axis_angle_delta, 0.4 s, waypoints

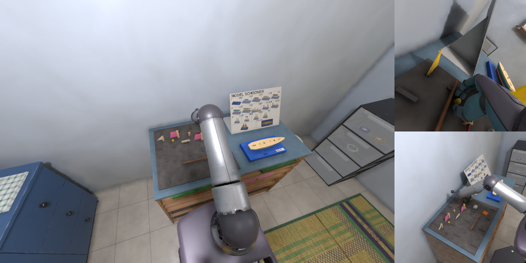R 682 -178 24, 0 -8 -100, 0 -100 8, 19, tips 15 30 124, 24 64 125, 6 64 125, -10 40 66, -21 40 60. Base. Head -16 47. Camera 36 132 811, 64 -19 -74, -27 -96 0

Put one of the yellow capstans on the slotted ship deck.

position: 0.0 0.0 -0.2; rotation: -0.08 0.37 0.93 0.4; gripper: 1.2; thumb: 0.0 0.4 0.0; index: 0.0 -0.4 0.0; middle: 0.0 -0.4 0.0; ring: 0.0 0.0 -0.1; little: 0.0 0.0 0.0
base: 0.0 0.0 0.0
head: 0.4 0.2
